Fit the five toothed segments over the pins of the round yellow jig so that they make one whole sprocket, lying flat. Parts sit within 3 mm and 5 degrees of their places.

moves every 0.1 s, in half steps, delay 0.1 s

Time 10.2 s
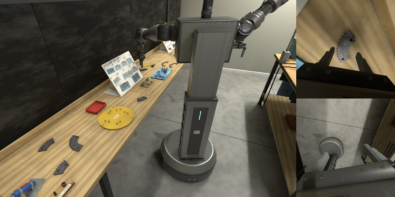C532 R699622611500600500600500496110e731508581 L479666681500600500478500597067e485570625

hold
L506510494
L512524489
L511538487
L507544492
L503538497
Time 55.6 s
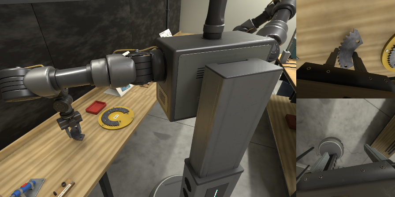C532 R635622498500600500597500525110e674508480 L395659416499600500571500570045e398555365

L597478574501404498500
L599490575501398498500e489514587
L599494573500398500500e492512601
L599496573500398500500e499514612
L598498570499398497500e507518615
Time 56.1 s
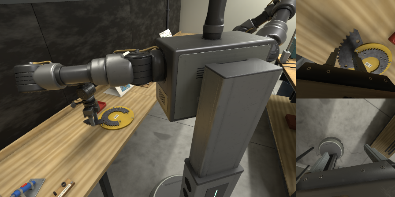C532 R634622499500600500597500525110e674508479 L419654434499600500496500600045e396557382

L601498574501396498500e516518624
L598500572500398500500e522518624
L598502570500400500500e532518626
L595508567501412498500e543518621
L591514566501430498500e548510616
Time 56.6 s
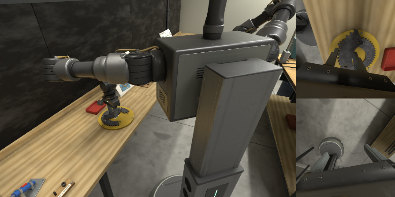C532 R634622499500600500597500525110e674508479 L444655451500600500421500561045e401562413

L576526554501452498500e549514597
L556538541502472501500e539524569
L531544521e529534538
L512540508e516526516
L502526501
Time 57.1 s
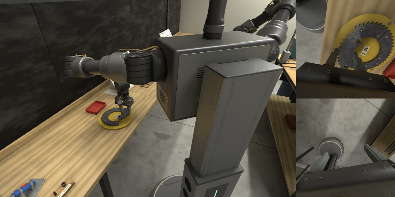C532 R635622499500600500597500525110e674508479 L459664462500600500406500535045e411568435

L501512498
hold
L500498500500498500500
hold
hold
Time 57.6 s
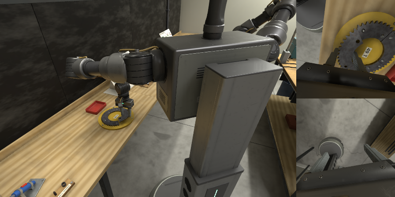C532 R635622499500600500597500525110e674508479 L459667462500600500406500534045e412570435

L498504499498498499500
L496512499498496499500
L498516499
L498518499
L501518498
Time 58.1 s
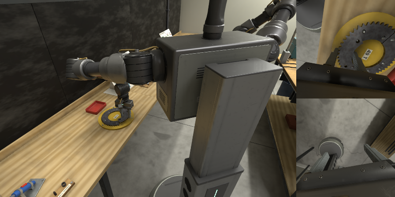C532 R635622499500600500597500525110e674508479 L459670462500600499405501532045e412571435

L501516498
L500508500
L500502500
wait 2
L501500498498500499512
hold
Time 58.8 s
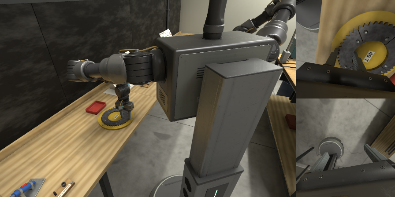C532 R635622499500600500597500525110e674508479 L459673462500600499405500532045e413574435

hold
L500500500500500500500
hold
hold
L500486500
L500466500500500500528
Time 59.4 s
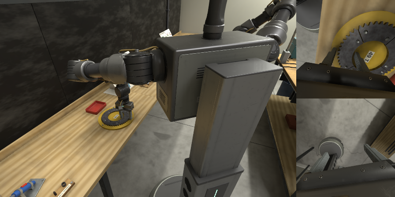C532 R635622499500600500597500525110e674508479 L459672462500600499405501532057e413574435

L502432501
L506402502502500501540e493434508
L515384505502500501540e497402520
L526380509500500500528e511386536
L540402514e525402543
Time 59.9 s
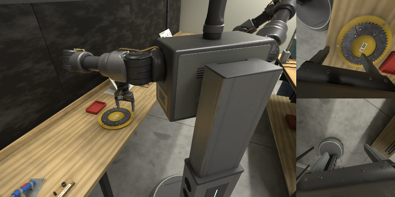C532 R634622499500600500597500525110e674508479 L461651463500600501405500532104e411561436

L547432517499500502500e534430548
L542464513e537454545
L530484511e529470533
L515496505e517486519
L506500502
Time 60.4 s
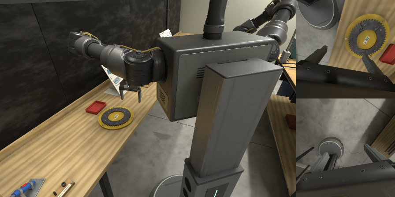C532 R635622499500600500597500525110e674508479 L470639466499600500405499532110e419544446

hold
hold
hold
hold
hold
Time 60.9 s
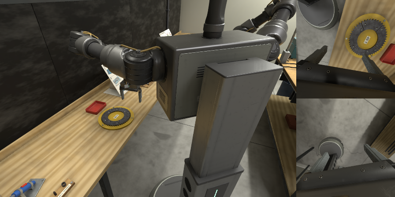C532 R635622499500600500597500525110e674508480 L470639466500600500405500532110e419543447

hold
hold
hold
hold
hold
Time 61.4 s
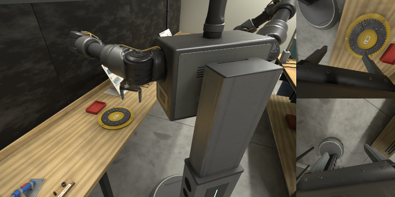C532 R635622499500600500597500525110e674508480 L470639466500600500405500532110e419543447

done
